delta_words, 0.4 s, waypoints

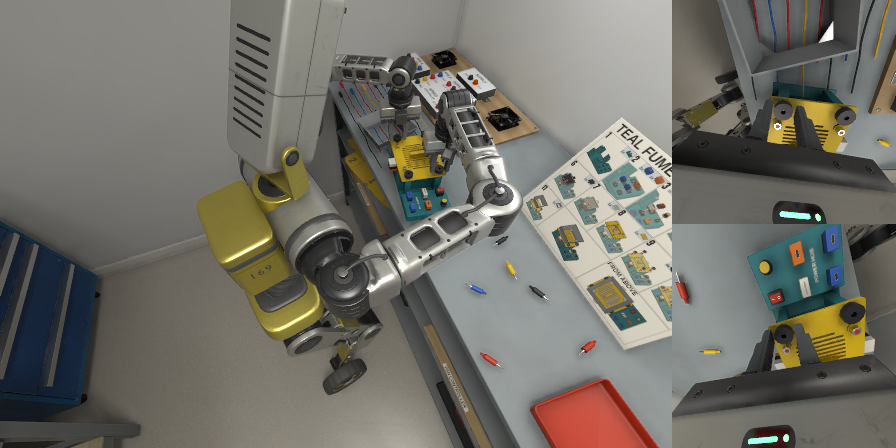R 225 686 626, 0 100 0, -100 0 0, 30. L 123 685 771, 0 100 0, 100 0 0, 30. Base. Camera 1640, -9 83 55, 99 10 0

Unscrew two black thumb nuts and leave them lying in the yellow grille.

R right 0 cw 48 close 30 L up 1 near 1 cw 48 close 30 B499500500
